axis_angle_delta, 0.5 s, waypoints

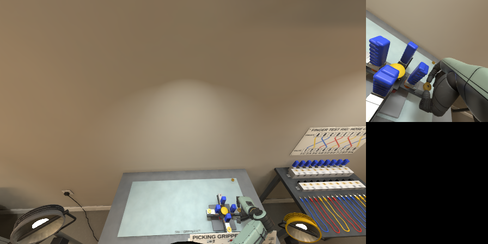R 482 -335 109, 0 0 -100, 100 -2 0, 13, tips 21 34 128, 25 78 130, 8 54 89, -13 49 79. Base. Camera 117 6 1071, 80 5 -60, 7 -100 0

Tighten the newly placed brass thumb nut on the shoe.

position: 0.0 0.0 0.0; gripper: 0.1; thumb: -1.2 0.8 0.0; index: 1.0 -1.0 0.0; middle: 0.0 0.0 0.0; ring: 0.0 0.0 0.0
base: 0.0 0.0 0.0
